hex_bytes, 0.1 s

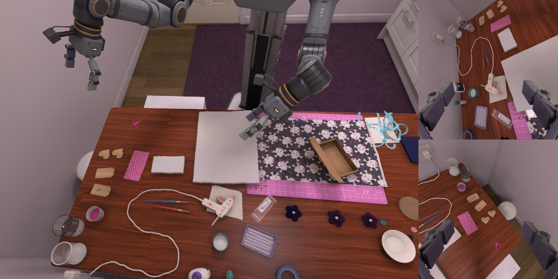R -430 453 479, -52 78 -34, -70 -16 69, 106. L 67 568 350, -70 70 -17, 26 47 84, 106. Camera 959, -7 87 48, 100 8 0

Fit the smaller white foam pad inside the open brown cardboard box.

8008008008008008000008E87A489881D85B739000
